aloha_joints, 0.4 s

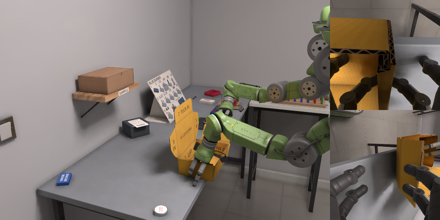R joints 31 8 52 29 101 -145 -53, 501 -264 944, -1 74 -68, 2 68 74, 60, tips 18 -39 146, 18 38 146, -18 37 147, -18 -38 146. L joints -12 -19 48 73 28 -100 -49, 520 117 880, 33 -2 -95, 2 100 -1, 109, tips 18 61 147, 18 -64 143, -18 -11 145, -18 10 142. Torso joints 791. Base. Camera 193 1173 1525, 38 -87 -31, -92 -40 -2
[-0.208, -0.329, 0.844, 1.267, 0.488, -1.748, -0.847, 0.87, 0.018, 0.061, 0.147, 0.018, -0.064, 0.143, -0.018, -0.011, 0.145, -0.018, 0.010, 0.142, 0.535, 0.138, 0.903, 0.510, 1.758, -2.538, -0.932, 0.48, 0.018, -0.039, 0.146, 0.018, 0.038, 0.146, -0.018, 0.037, 0.147, -0.018, -0.038, 0.146, 0.791, 0.000, 0.000, 0.000]

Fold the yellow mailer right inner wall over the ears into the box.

[-0.216, -0.327, 0.832, 1.262, 0.465, -1.734, -0.843, 0.86, 0.019, 0.058, 0.146, 0.018, -0.065, 0.143, -0.018, -0.002, 0.142, -0.018, 0.001, 0.138, 0.521, 0.215, 0.742, 0.544, 1.675, -2.416, -1.053, 0.48, 0.018, -0.038, 0.146, 0.018, 0.038, 0.147, -0.018, 0.038, 0.147, -0.018, -0.037, 0.146, 0.791, 0.000, 0.000, 0.000]
